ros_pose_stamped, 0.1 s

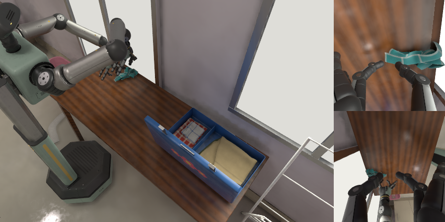R 541 -220 358, -1 6 -100, -100 1 1, 28, tips 0 -24 145, 23 102 129, 0 22 146, -23 102 129. L 601 46 74, 6 -3 -100, 94 -34 6, 25, tips 0 22 145, 23 -102 129, 0 -20 147, -23 -101 130. Base. Camera -193 -1177 1452, 45 39 -80, 65 -76 0
right_pose: {position: {x: 0.5414, y: -0.2195, z: 0.3581}, orientation: {x: -0.704, y: 0.710, z: 0.026, w: 0.020}}
right_gripper: {position: 0.0281}
right_thumb: {thumb_x: 0.0000, thumb_y: -0.0237, thumb_z: 0.1452}
right_index: {index_x: 0.0230, index_y: 0.1023, index_z: 0.1295}
right_middle: {middle_x: 0.0000, middle_y: 0.0222, middle_z: 0.1464}
right_ring: {ring_x: -0.0230, ring_y: 0.1025, ring_z: 0.1293}
left_pose: {position: {x: 0.6007, y: 0.0458, z: 0.0740}, orientation: {x: 0.818, y: 0.575, z: 0.015, w: 0.028}}
left_gripper: {position: 0.0247}
left_thumb: {thumb_x: 0.0000, thumb_y: 0.0224, thumb_z: 0.1450}
left_index: {index_x: 0.0230, index_y: -0.1025, index_z: 0.1287}
left_middle: {middle_x: 0.0000, middle_y: -0.0200, middle_z: 0.1467}
left_ring: {ring_x: -0.0230, ring_y: -0.1014, ring_z: 0.1303}
base: {forward: 0.0000, left: 0.0000, turn_left: 0.000}

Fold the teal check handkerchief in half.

right_pose: {position: {x: 0.5415, y: -0.2195, z: 0.3580}, orientation: {x: -0.704, y: 0.710, z: 0.026, w: 0.020}}
right_gripper: {position: 0.0287}
right_thumb: {thumb_x: 0.0000, thumb_y: -0.0238, thumb_z: 0.1451}
right_index: {index_x: 0.0230, index_y: 0.1028, index_z: 0.1292}
right_middle: {middle_x: 0.0000, middle_y: 0.0229, middle_z: 0.1465}
right_ring: {ring_x: -0.0230, ring_y: 0.1031, ring_z: 0.1290}
left_pose: {position: {x: 0.6032, y: 0.0435, z: 0.0670}, orientation: {x: 0.818, y: 0.575, z: 0.014, w: 0.019}}
left_gripper: {position: 0.0248}
left_thumb: {thumb_x: 0.0000, thumb_y: 0.0222, thumb_z: 0.1452}
left_index: {index_x: 0.0230, index_y: -0.1025, index_z: 0.1286}
left_middle: {middle_x: 0.0000, middle_y: -0.0202, middle_z: 0.1471}
left_ring: {ring_x: -0.0230, ring_y: -0.1036, ring_z: 0.1290}
base: {forward: 0.0001, left: 0.0001, turn_left: 0.000}
